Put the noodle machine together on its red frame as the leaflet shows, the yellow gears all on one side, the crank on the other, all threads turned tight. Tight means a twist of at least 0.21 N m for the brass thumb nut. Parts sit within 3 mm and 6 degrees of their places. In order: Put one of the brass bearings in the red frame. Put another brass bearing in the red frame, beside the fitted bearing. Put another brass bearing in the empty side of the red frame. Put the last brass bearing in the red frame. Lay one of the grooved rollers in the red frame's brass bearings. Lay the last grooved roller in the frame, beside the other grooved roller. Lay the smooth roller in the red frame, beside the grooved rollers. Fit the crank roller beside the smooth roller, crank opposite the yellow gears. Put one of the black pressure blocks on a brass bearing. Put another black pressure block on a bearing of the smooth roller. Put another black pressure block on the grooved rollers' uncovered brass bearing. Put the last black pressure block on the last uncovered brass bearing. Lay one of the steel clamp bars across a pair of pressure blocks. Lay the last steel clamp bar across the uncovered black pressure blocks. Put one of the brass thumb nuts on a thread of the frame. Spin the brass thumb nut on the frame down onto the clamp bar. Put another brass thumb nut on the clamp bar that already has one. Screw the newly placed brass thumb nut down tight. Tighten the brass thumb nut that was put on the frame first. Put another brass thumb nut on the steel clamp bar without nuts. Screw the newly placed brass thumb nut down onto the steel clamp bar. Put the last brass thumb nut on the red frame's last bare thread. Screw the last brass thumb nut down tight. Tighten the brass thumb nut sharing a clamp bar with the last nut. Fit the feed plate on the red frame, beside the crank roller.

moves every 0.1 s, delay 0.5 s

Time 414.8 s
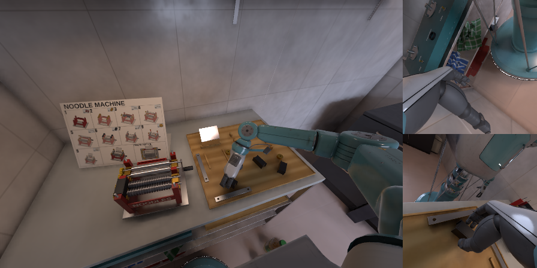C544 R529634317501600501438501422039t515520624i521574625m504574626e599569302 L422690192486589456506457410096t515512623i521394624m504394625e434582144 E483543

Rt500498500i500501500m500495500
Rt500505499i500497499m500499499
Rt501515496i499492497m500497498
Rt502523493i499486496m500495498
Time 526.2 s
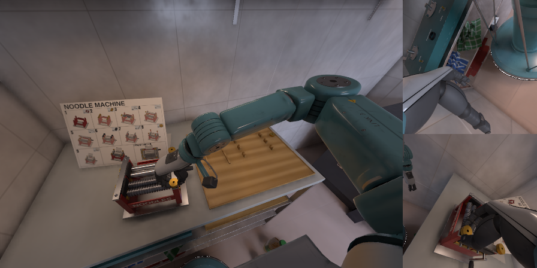C544 R477600297501600500400501504018t514530624i524564625m505563624e570543319 L422691192486589456506456410096t515512623i521394624m504394625e434583144 E483543

Rt509530488
Rt508527490i498487495m500487494
Rt504513497i499494498m500494498
Rt499500500i500501500m500501500
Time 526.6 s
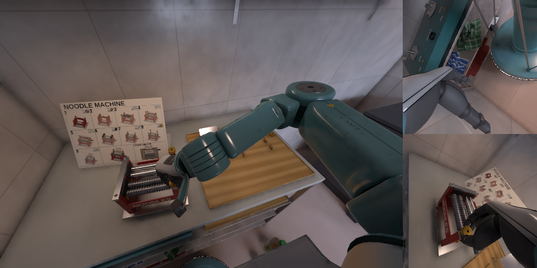C544 R477600297500600500419500558018t511530623i523563625m506564625e561547320 L422691192486589456506456410096t515512623i521394624m504394625e434583144 E483543

Rt500499500
Rt500499499i500502500m500502500
R499500498t501499500i500503500m500502500
Rt501498500i500504500m500503500
Rt504494500i500506500m500506500
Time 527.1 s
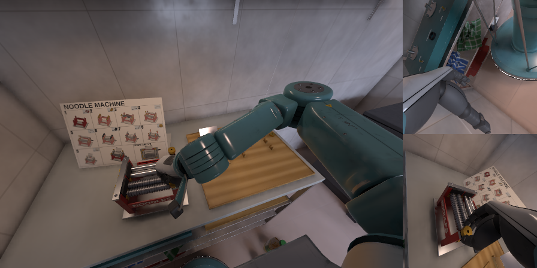C544 R477600297501600500419500559019t511529624i523563625m506564625e559547320 L422691192486589456506456410096t515512623i521394624m504394625e434583144 E483543

Rt504495500i500505500m500506500
Rt503497500m501503500
Rm501500500
R501500502500485500500
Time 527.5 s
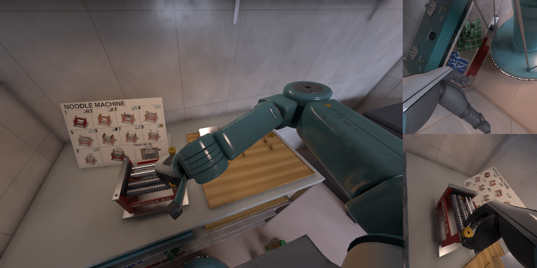C544 R476600297500600500419500559025t510526624i523565625m506567625e559547320 L422691192486589456506457410096t515512623i521394624m504394625e434583144 E483543

R503501504500463499500m500499500
R504501504500454500500e530486496
R502499502499456501500e519480497
R500499502499459501500
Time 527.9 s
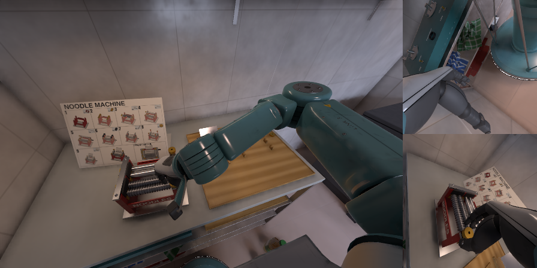C544 R476600296500600500419500559035t514521624i523571625m506573625e559547320 L422691192486589456506457410096t515512623i521394624m504394625e434583144 E483543

R499499502500460501500
R499499502500461501500e493511502
R499499501500458500500e485528502
R499500500500453500500
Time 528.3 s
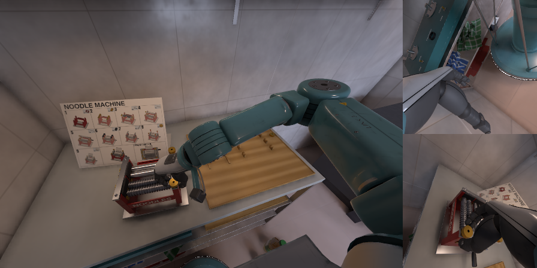C544 R477601297502600501402501520036t514521624i523571625m507572625e568544320 L421691192486589456506457410096t515512623i521394624m504394625e434583144 E483543

R500500499500449500500
R500501499500447500500
R499500500500456500500t501504500i500496500m500495500
R499500500500477500500t501510500i500490500m500489500
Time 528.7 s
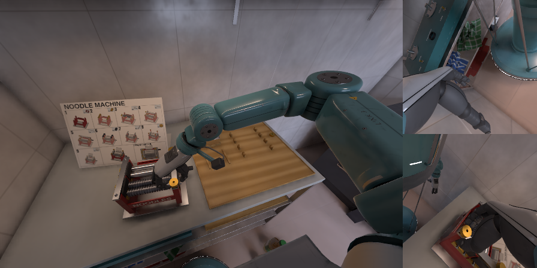C544 R477600298500600501405501469036t514521624i523571625m507572625e568542320 L422691192486589456506457410096t515512623i521394624m504394625e434583144 E483543

Rt501511500i500489500m500488500
R501500500501499499500t500510501i500490500m500495500
Rt500500499i500499499m500499499
Rt501506498i499497498m500497498
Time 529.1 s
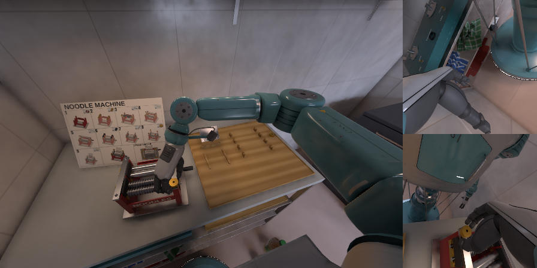C544 R477600298499600500456500410036t514521624i523571625m507572625e555552320 L422691192486589456506457410096t515512623i521394624m504394625e434583145 E483543

Rt502512496i499495498m499494497
Rt502513496i499493498m499493497
R500500500500510500500t502514496i499491498m500492497
R500500500500529500500e527496502
